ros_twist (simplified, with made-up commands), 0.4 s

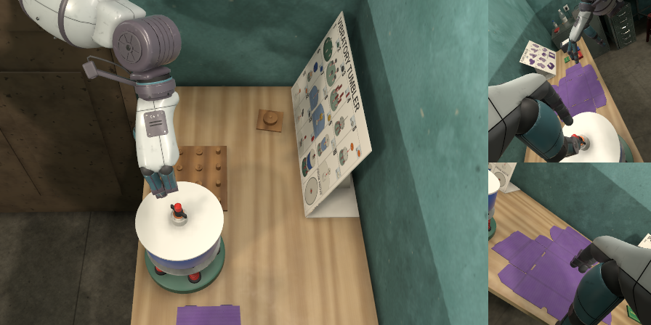R 564 -149 207, 0 0 -100, 100 0 0, 119, tips 21 -14 152, 30 130 154, 6 130 154. L 671 230 317, 2 0 -100, -14 99 -1, 11, tips 21 -36 153, 23 -81 155, 9 -54 93. Base. Camera 756 -258 1098, 7 55 -83, 100 -8 3

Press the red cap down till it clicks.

right_twist: {linear: {x: 0.000, y: 0.000, z: 0.000}, angular: {x: 0.00, y: 0.00, z: 0.00}}
right_gripper: {position: 0.119}
right_thumb: {thumb_x: 0.000, thumb_y: 0.000, thumb_z: 0.000}
right_index: {index_x: 0.000, index_y: 0.000, index_z: 0.000}
right_middle: {middle_x: 0.000, middle_y: 0.000, middle_z: 0.000}
left_twist: {linear: {x: -0.097, y: 0.059, z: 0.072}, angular: {x: 0.00, y: 0.00, z: 0.00}}
left_gripper: {position: 0.011}
left_thumb: {thumb_x: 0.000, thumb_y: 0.000, thumb_z: 0.000}
left_index: {index_x: 0.000, index_y: 0.000, index_z: 0.000}
left_middle: {middle_x: 0.000, middle_y: 0.000, middle_z: 0.000}
cmd_vel: {linear: {x: 0.000, y: 0.000}, angular: {z: 0.000}}
